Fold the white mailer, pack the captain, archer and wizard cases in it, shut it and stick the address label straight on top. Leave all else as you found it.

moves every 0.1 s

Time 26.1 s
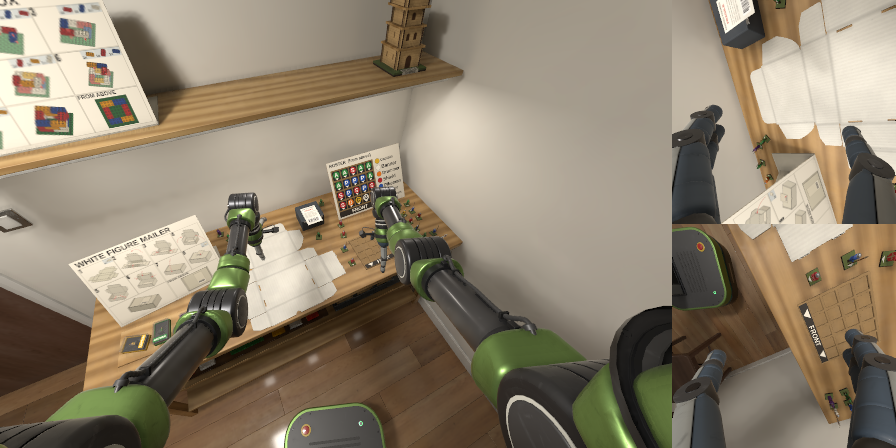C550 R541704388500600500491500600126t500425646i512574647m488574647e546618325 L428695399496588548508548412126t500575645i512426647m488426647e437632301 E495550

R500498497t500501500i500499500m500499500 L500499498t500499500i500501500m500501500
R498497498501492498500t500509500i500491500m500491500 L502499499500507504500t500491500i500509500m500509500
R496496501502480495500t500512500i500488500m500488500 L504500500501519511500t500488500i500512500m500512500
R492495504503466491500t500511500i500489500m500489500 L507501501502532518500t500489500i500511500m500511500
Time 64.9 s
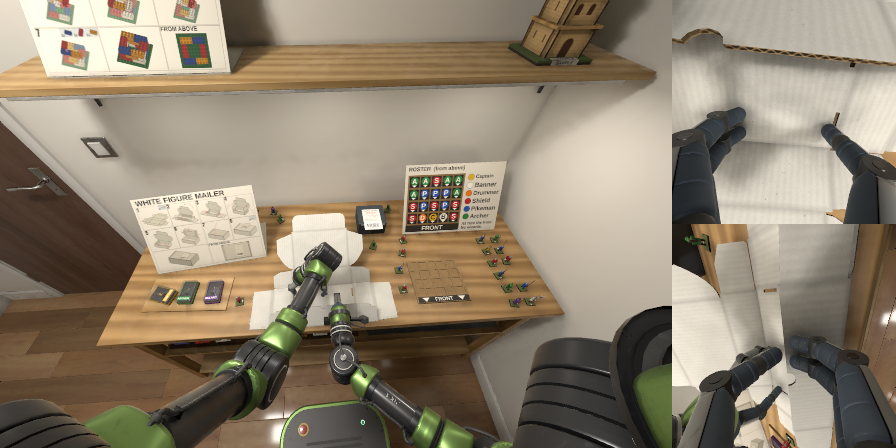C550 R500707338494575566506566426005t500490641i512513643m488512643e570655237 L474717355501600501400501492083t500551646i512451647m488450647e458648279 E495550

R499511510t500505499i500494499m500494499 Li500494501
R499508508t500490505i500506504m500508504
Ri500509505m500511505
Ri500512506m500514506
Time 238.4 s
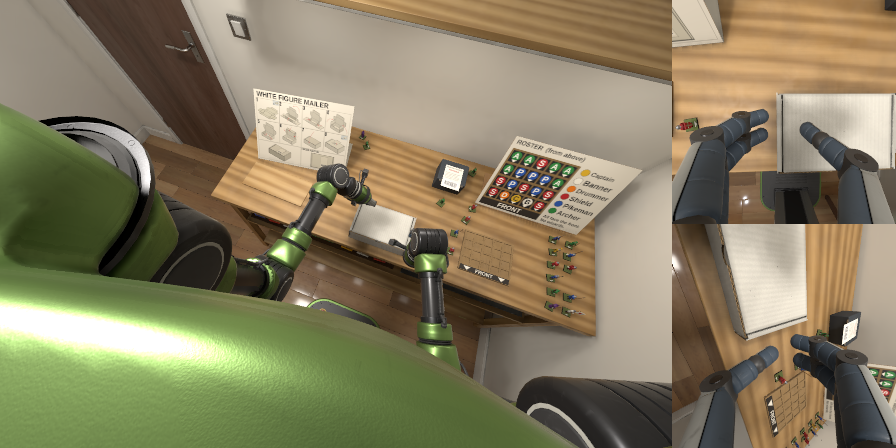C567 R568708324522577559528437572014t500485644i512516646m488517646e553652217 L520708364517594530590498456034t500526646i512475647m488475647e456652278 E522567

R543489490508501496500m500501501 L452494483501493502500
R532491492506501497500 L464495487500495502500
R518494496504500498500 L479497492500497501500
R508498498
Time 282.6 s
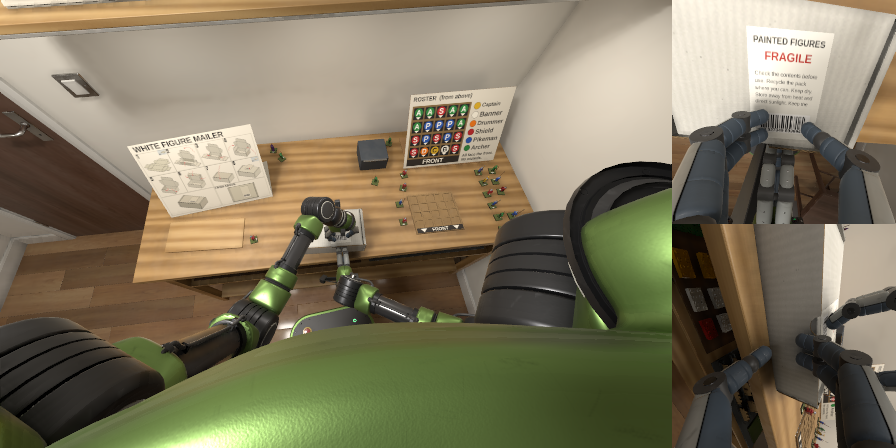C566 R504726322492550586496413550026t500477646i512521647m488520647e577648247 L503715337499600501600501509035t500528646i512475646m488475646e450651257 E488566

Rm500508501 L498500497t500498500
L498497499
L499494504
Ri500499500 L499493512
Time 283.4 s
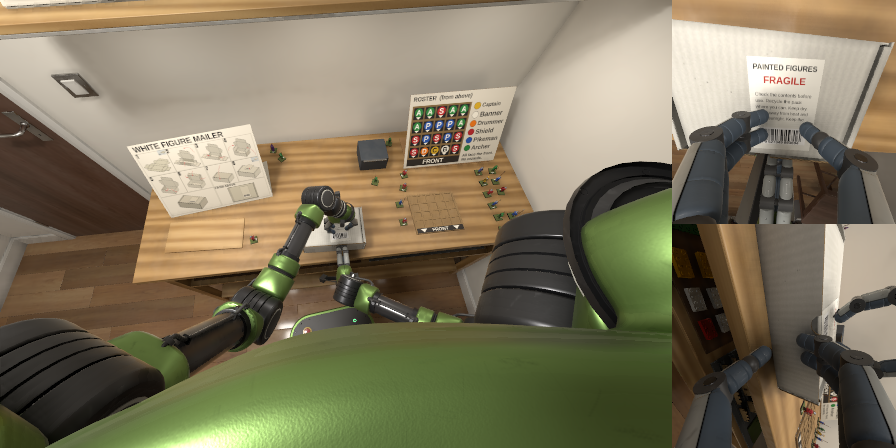C566 R504726322493550586496413550029t500477646i512522647m488525648e577648246 L503714344498600500600502507034t500526646i512475646m488475646e453648263 E488566

Rm500497499 L500509500
Rm500497499 L499509499
Rm500497500 Lt500501500
Rm500498500 L498508498
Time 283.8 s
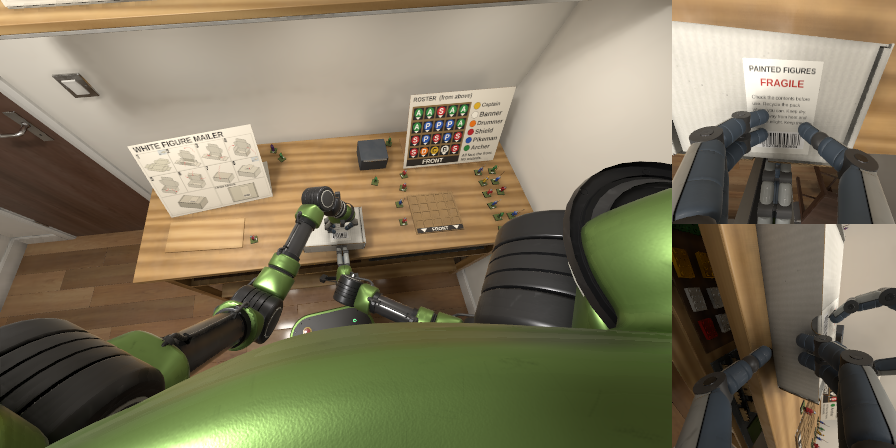C566 R504726323493550586496413550027t500477646i512522647m488522647e577648247 L503715345499600501600501507032t500525645i512475646m488475646e453648265 E488566

Lt500502500
Lt500503501
hold
L498505498
L498500498i500499501
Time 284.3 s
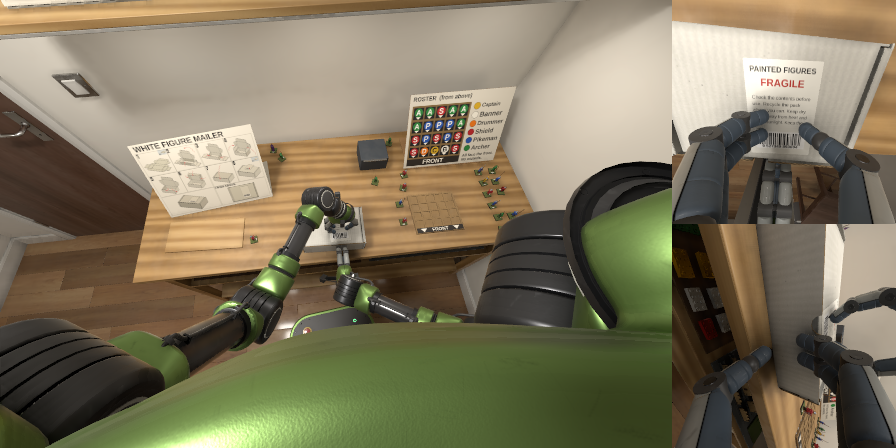C566 R504726322493550586496413550027t500477646i512522647m488522647e577648247 L503715345499600501600501507032t500525644i512475646m488475646e453648265 E488566

L498495500t500503502
L499493503t500503502
L499492508t500502501
L499495513t500499500i500501500
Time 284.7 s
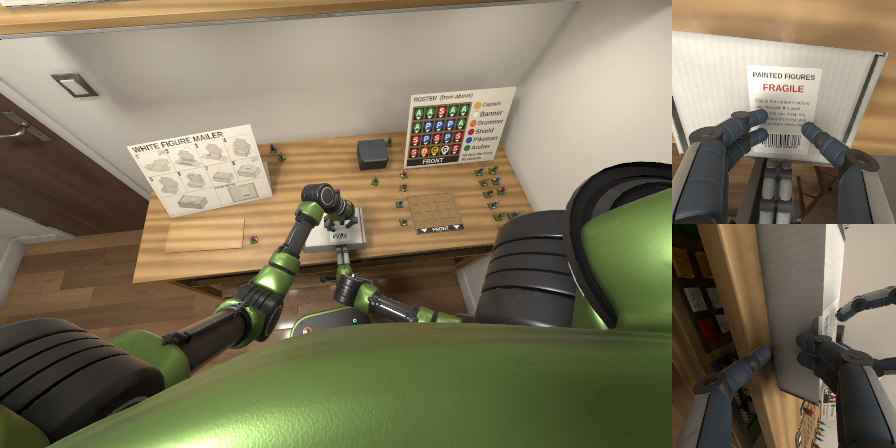C566 R504726322493550586496413550027t500477646i512522647m488522647e577648246 L503713346498600500600502507036t500528647i512474647m488475646e453648265 E488566

L498499515t500498499
L499503510
L499506504
L500510500
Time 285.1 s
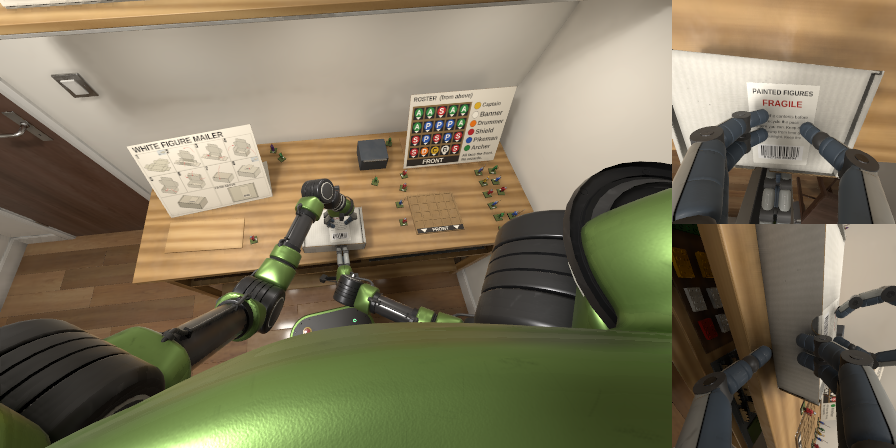C566 R504726322493550586496413550027t500477646i512522647m488522647e577648246 L502714350498600500600502507034t500526646i512475647m488475646e454646269 E488566

L500509499
L499508498
hold
hold
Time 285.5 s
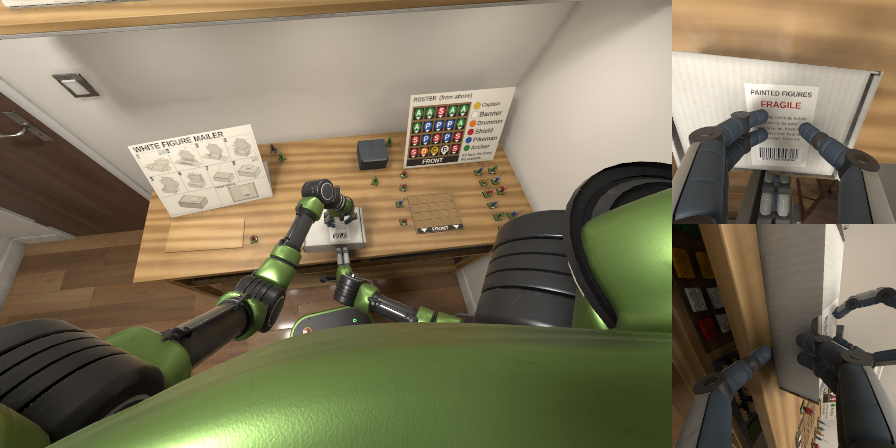C566 R504726322493550586496413550027t500477646i512522647m488522647e577648247 L503715351498600501600501507033t500525645i512475646m488475646e454646270 E488566

Lt500502501
hold
L498506498
L498500498
L498496499
L499493502t500502501
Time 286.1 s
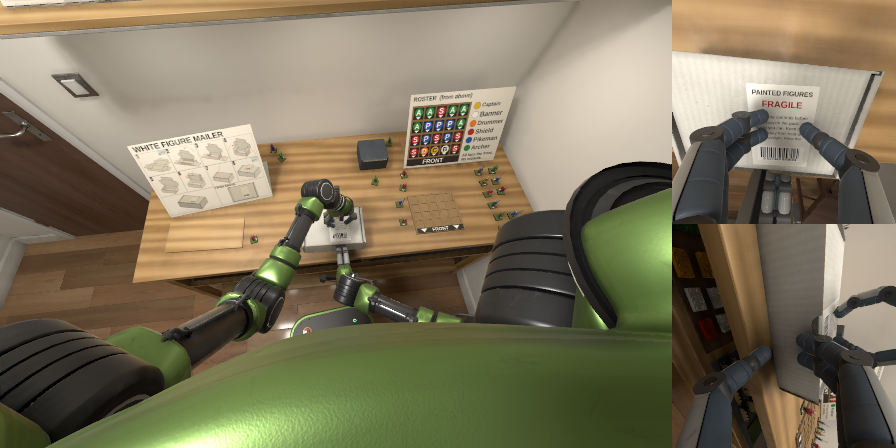C566 R504726322493550586496413550027t500477646i512522647m488522647e577648246 L502714350498600500600502507034t500526645i512475647m488475646e454647269 E488566

L499493507
L499495513t500499500
L498499514
L499502510
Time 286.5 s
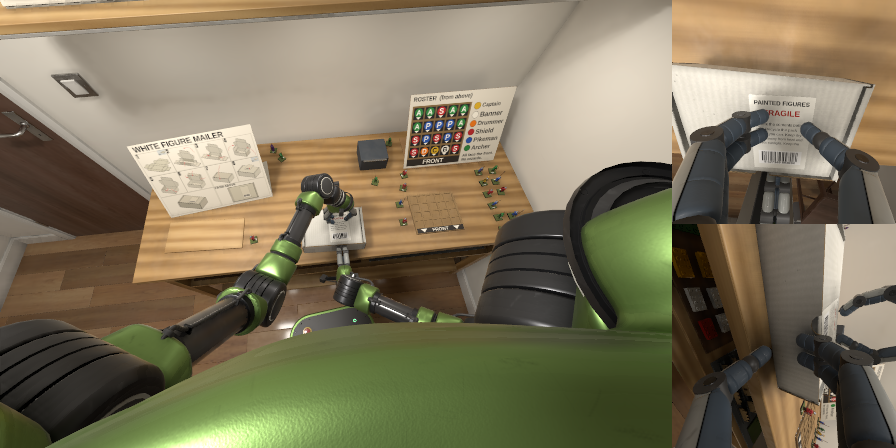C566 R504726322493550586496413550027t500477646i512522647m488522647e577648246 L502713354498600500600502507034t500527646i512475647m488475646e455645273 E488566

L499506504
L499510500
L499509499
L499508498
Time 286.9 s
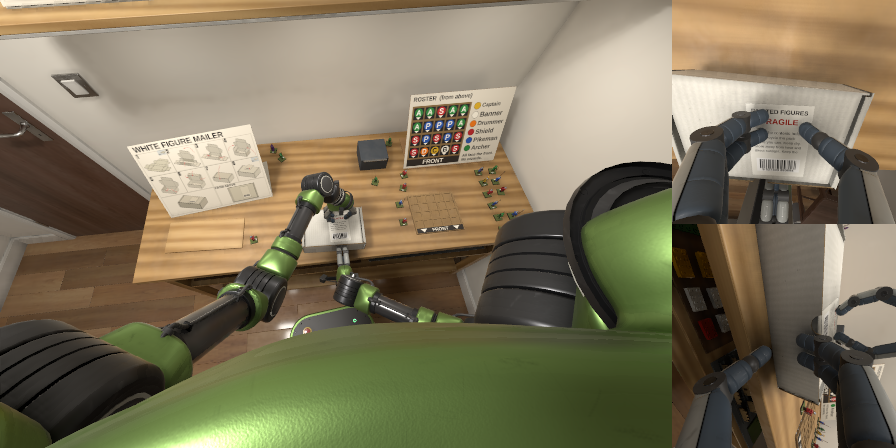C566 R504726322493550586496413550027t500477646i512522647m488522647e577648246 L502714356499600500600501507033t500525645i512475647m488475646e455644275 E488566

L498508499
hold
Lt500502501
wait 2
L498506499t500503501
L498504499t500498501i500504500m500504500
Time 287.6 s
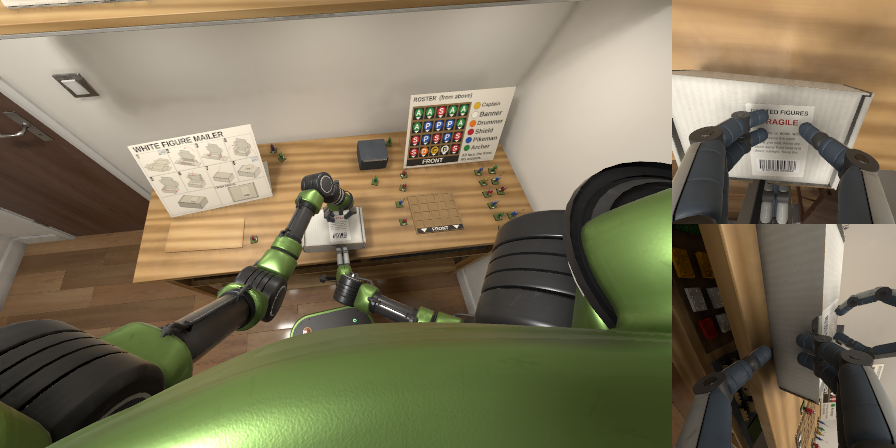C566 R504726322493550586496413550027t500477646i512522647m488522647e577648247 L502714356499600501600501507033t500525645i512475646m488475646e455644275 E488566

L498503499t500490500i500511500m500511500
Lt500490497i500508498m500508498
Lt500477491i500516494m500516494
L498503498t500470485i500522490m500522490
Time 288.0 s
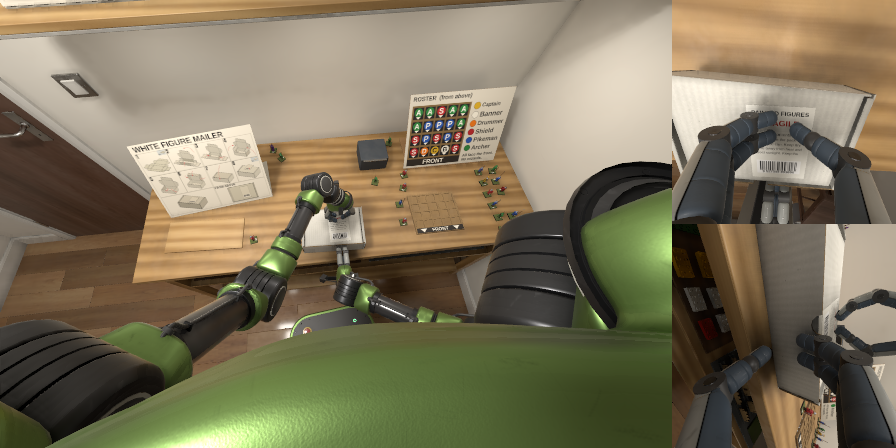C566 R504726322493550586496413550027t500477646i512522647m488522647e577648246 L502715356498600500600502507005t500510641i512487643m488488643e455644274 E488566

Lt500476488i500519492m500519492
Lt500487494i500513496m500513496
Lt500493498i500509498m500509498
L500499498t500513508i500492505m500492505
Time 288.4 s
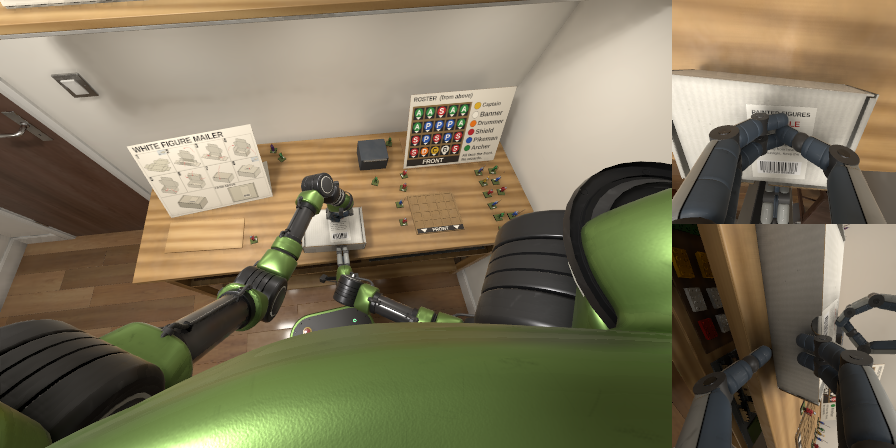C566 R504726322493550586496413550027t500477646i512522647m488522647e577648246 L502715355498600500600502507000t500500638i512496642m488496642e455644274 E488566

L500500498t500515508i500490505m500490505
Lt500514507
Li500492504
Lt500506503i500494503m500496502
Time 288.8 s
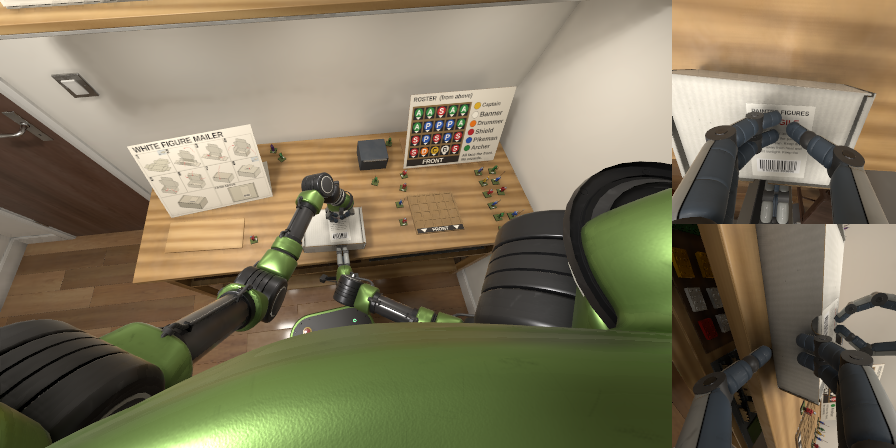C566 R504726322493550586496413550027t500477646i512522647m488522647e577648246 L502715356498600500600502507006t500511644i512489646m488487646e455644274 E488566

L500500499t500506502i500494502m500497501
Lt500507503i500494502m500497501
hold
L499501499i500496502m500501500
Lt500505502i500497501m500501500
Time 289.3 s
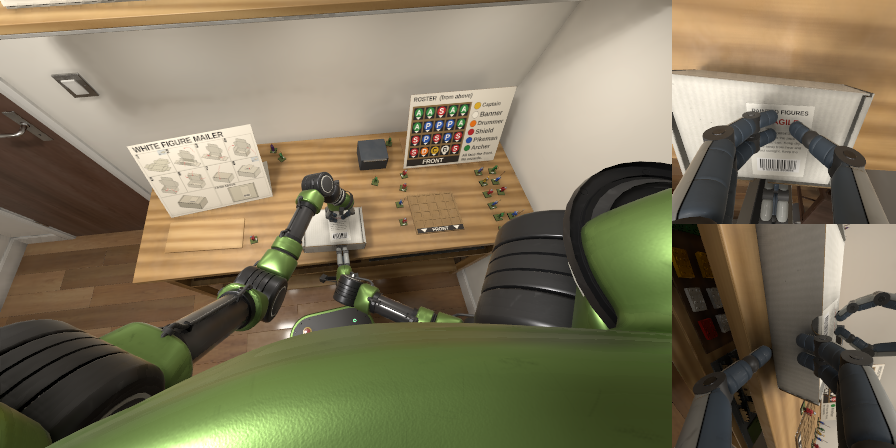C566 R504726322493550586496413550027t500477646i512522647m488522647e577648246 L502714356498600500600502507013t500515646i512484647m488485647e456644275 E488566

hold
R500499498 L499504498
R500499497 L499505496i500499500
L499505492
L500505487i500500501
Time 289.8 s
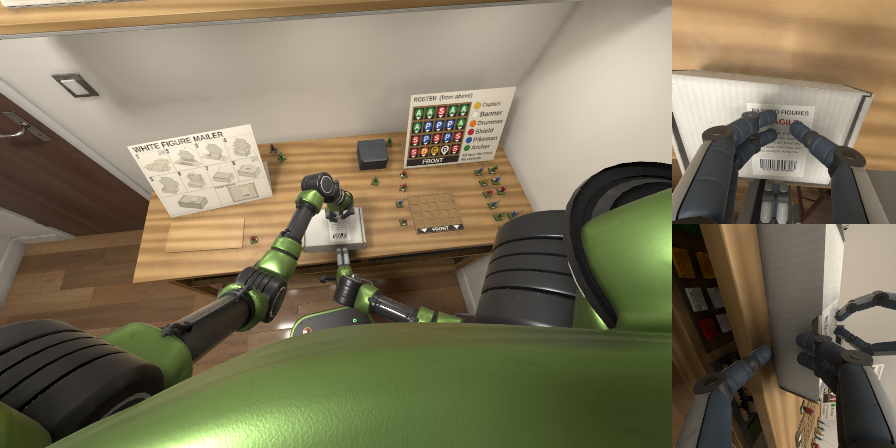C566 R504726322493550586496413550027t500477646i512522647m488522647e577648246 L502714355498600501600502507013t500515646i512484647m488486647e455645274 E488566

L501505483i500501500
L501505482t500504501
L500505482i500501500
L500505482
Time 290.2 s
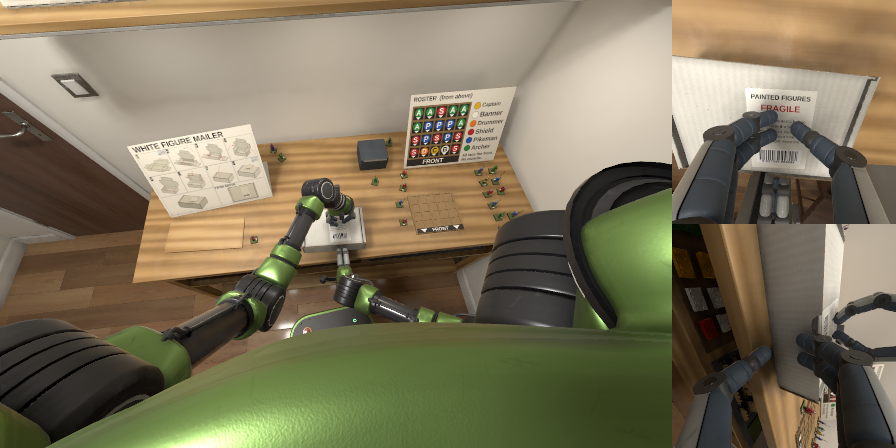C566 R504726321493550586496413550027t500477646i512522647m488522647e578648246 L503714351498600501600502507014t500516646i512485647m488486647e454646269 E488566

L500505482i500501500
L501505482
L501505482t500502501
L501505482i500501500
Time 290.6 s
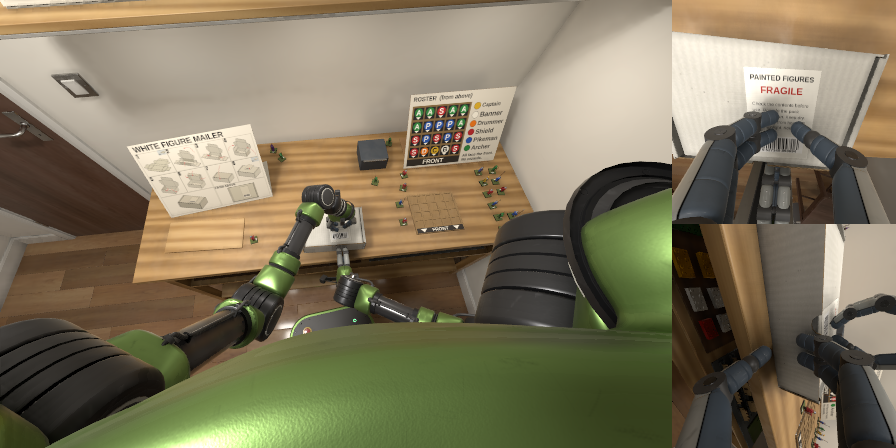C566 R504726321493550586496413550027t500477646i512522647m488522647e577648246 L503714346498600501600501507014t500516646i512486647m488486647e453648265 E488566

L500505482i500501499
L500504482t500502501
L500504482t500501501
L500504482i500499500
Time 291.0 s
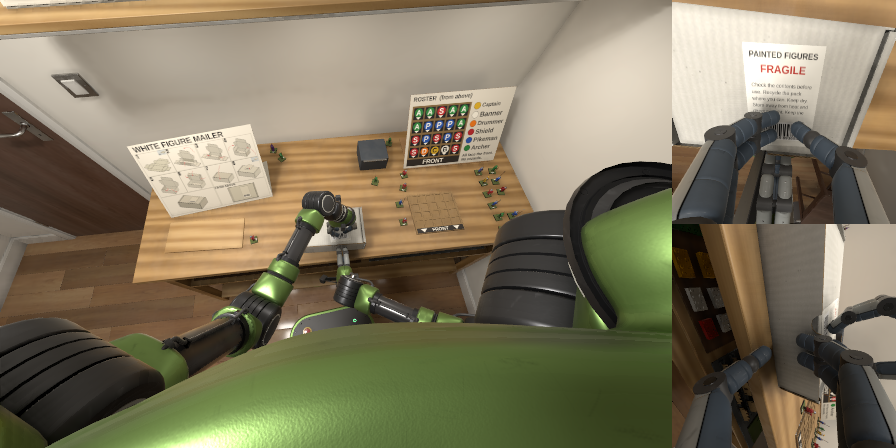C566 R504726322493550586496413550027t500477646i512522647m488522647e577648246 L503715341499600501600501507013t500516646i512487646m488486647e452650260 E488566

L501504483
L500504484
L500504489
hold
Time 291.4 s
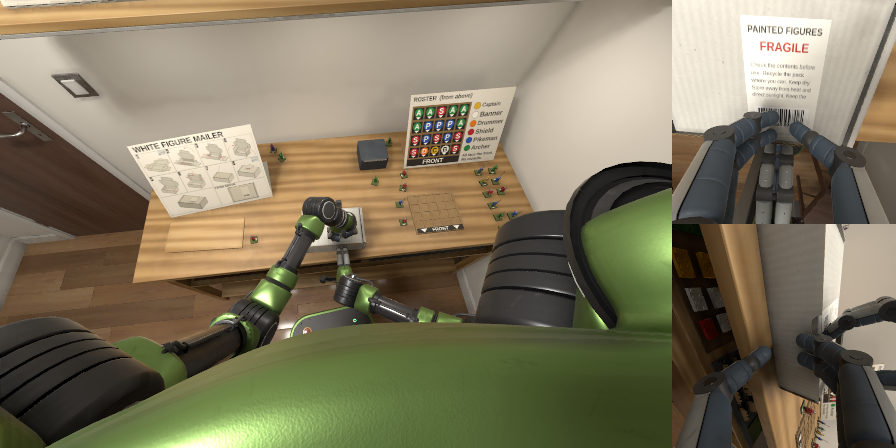C566 R504726322493550586496413550027t500477646i512522647m488522647e577648246 L504715336498600501600502507012t500515646i512486646m488486647e451650257 E488566

hold
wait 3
R500499498
Lt500503501
R500499498
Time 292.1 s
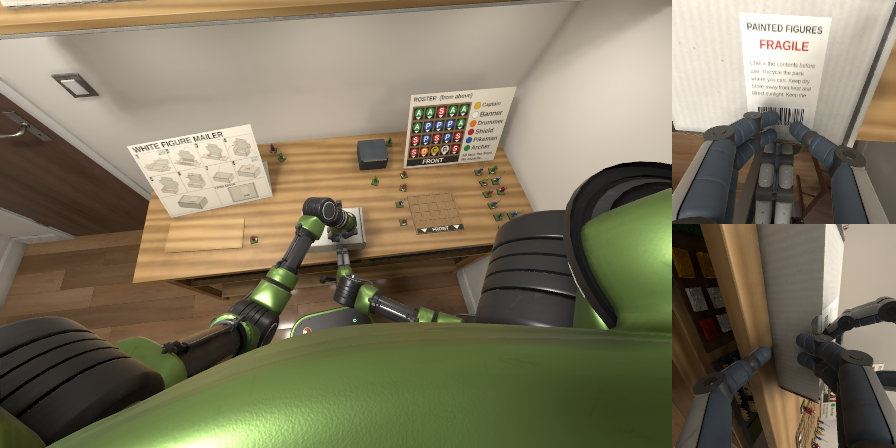C566 R504726321493550586496413550027t500477646i512522647m488522647e578647246 L504715336498600501600502507012t500515645i512486646m488486647e451650257 E488566

hold
hold
L499499496
R500499497t500496500i500503500m500503500 L498493496t500508501i500496500m500496500
R504495487t500488500i500512500m500512500 L494483497t500517500i500487500m500488499
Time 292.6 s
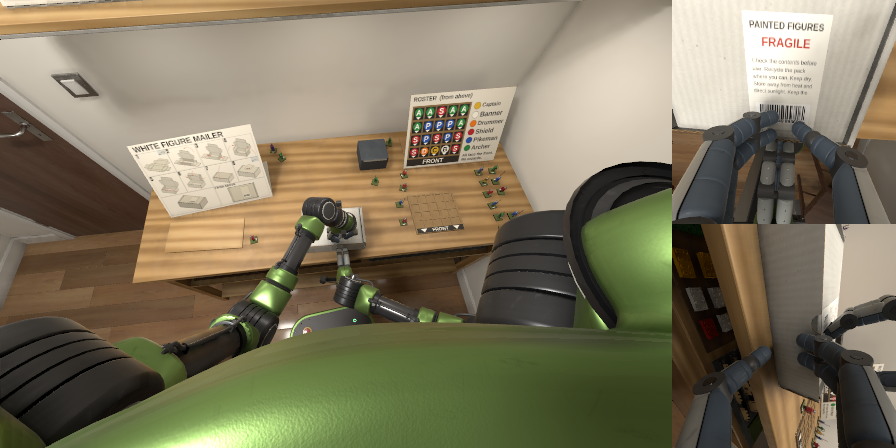C566 R504726321493550586496413550030t500476646i512523647m488523647e578647246 L504714335498600500600502507018t500519646i512485646m488484647e450651256 E488566

R510489476t500484500i500516500m500516500 L488472498t500521499i500479500m500480499
R518480470 L475468498502500500500t500518499i500479500m500479500
R525471470m500508499 L463470497504500500500m500485500
R530464476500501500500 L452477497507500500500t500504500
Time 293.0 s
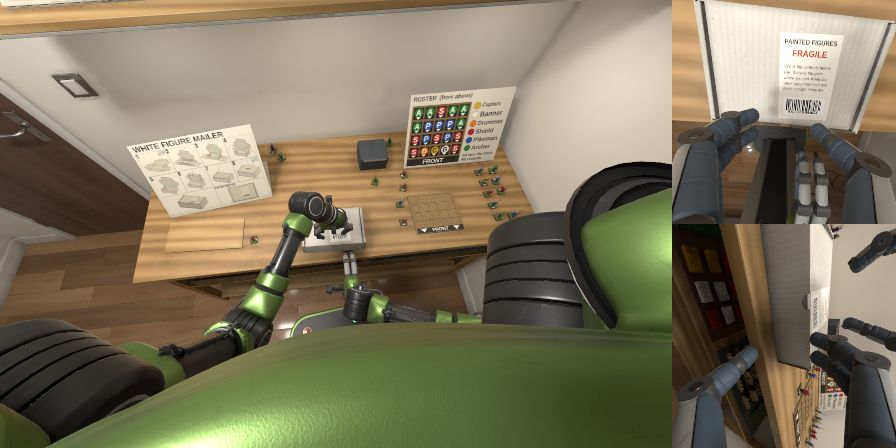C566 R511718311492550586496414550058t500462646i512537647m488537647e589643248 L494703335498600503600501507058t500539645i512464646m488464647e447652252 E488566

R532460482 L447483497510500501500
R533459487 L445488497512500501500
R533459489 L445490497512500501500
R528465491 L445490497512500501500
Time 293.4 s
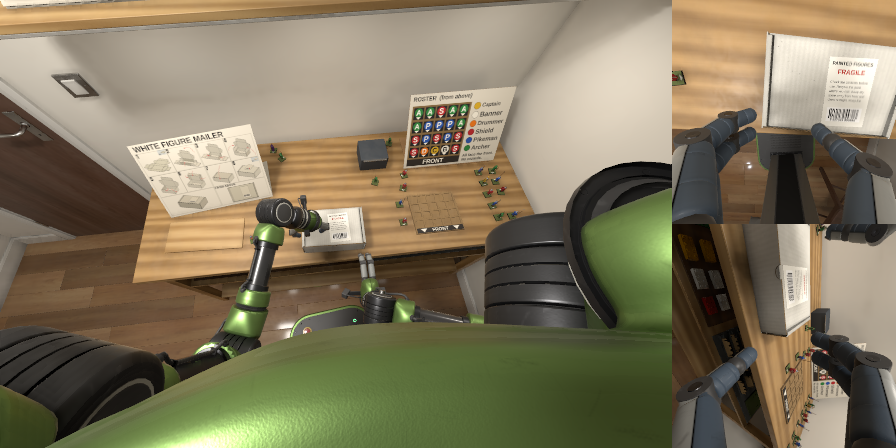C566 R523703306493551586496414551059t500461646i512537647m488538646e604634246 L474698335498598518600500507060t500539646i512462646m488462646e442653241 E488566

R521473493501501500500 L445490497512500501500
R512485496 L445490497512500501500
L446490498512500501500
L455492498510500501500
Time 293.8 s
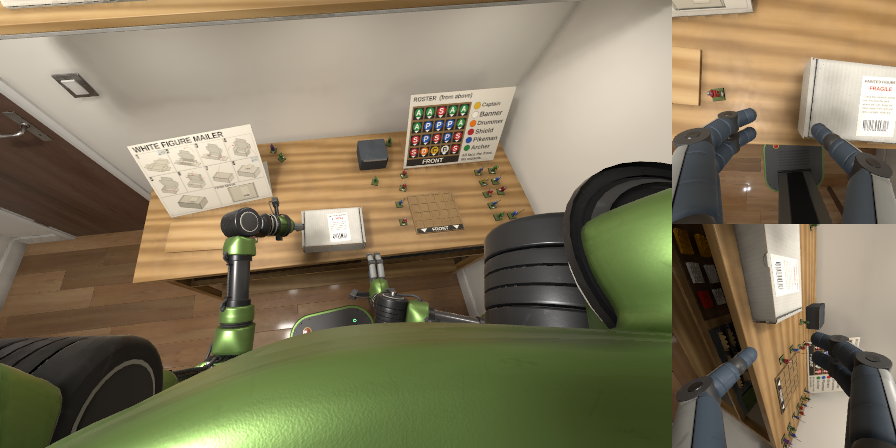C566 R528698305494550586497413550059t500461646i512537647m488538646e610629246 L454695335498595532600499507060t500539646i512462646m488462646e442653231 E488566

L465494498508500501500
L480497498
hold
L498499500
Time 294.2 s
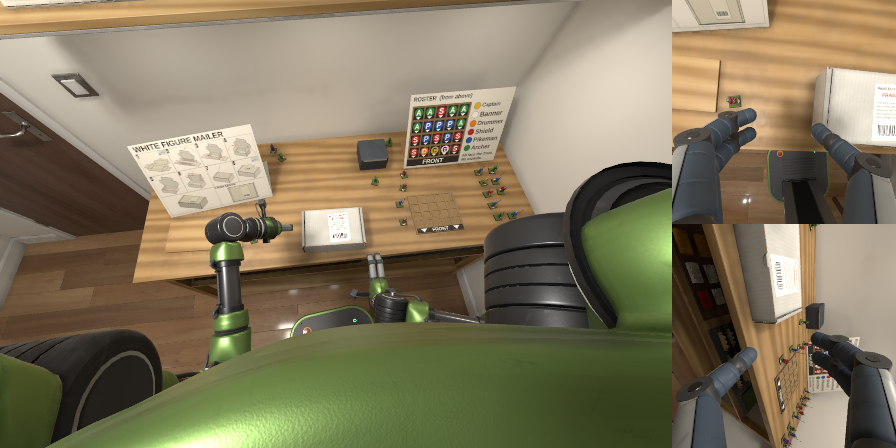C566 R528698305494550586497413550059t500461646i512537647m488538646e610629247 L448693335498593537600500507060t500539646i512462646m488462646e443652228 E488566

hold
hold
hold
hold
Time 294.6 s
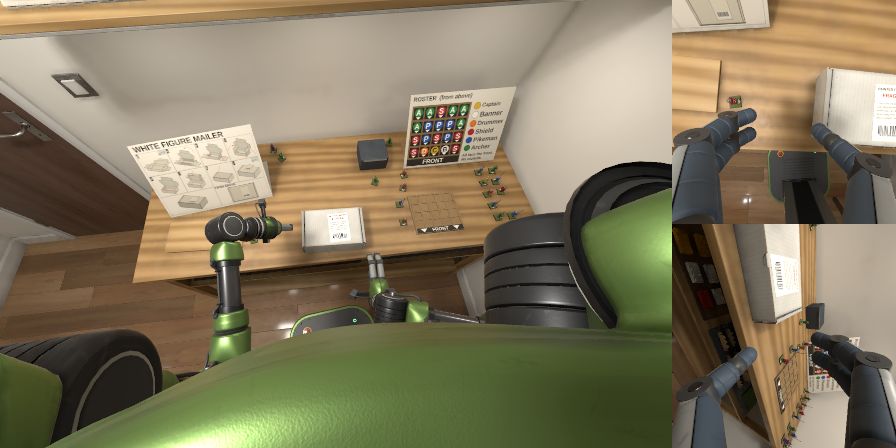C566 R528698305494550586497413550059t500461646i512537647m488538646e610629247 L448693335498593537600500507060t500539646i512462646m488462646e443652228 E488566

hold
hold
hold
hold
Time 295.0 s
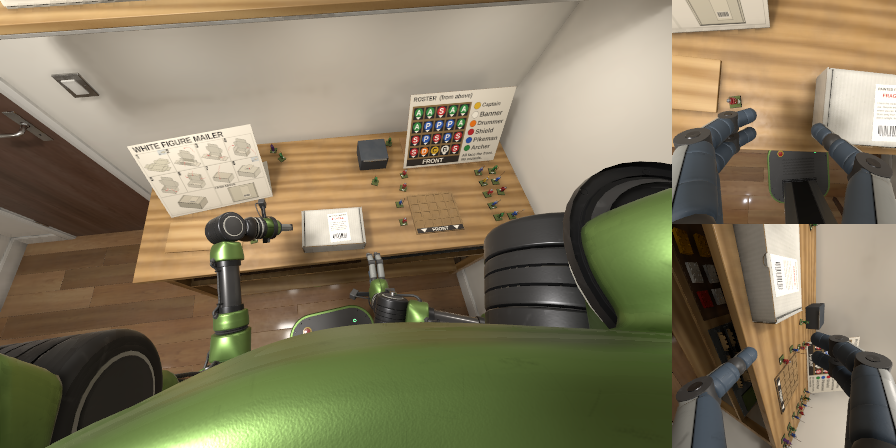C566 R528698305494550586497413550059t500461646i512537647m488538646e610629247 L448693335497593537600500507060t500539646i512462646m488462646e443652228 E488566

done
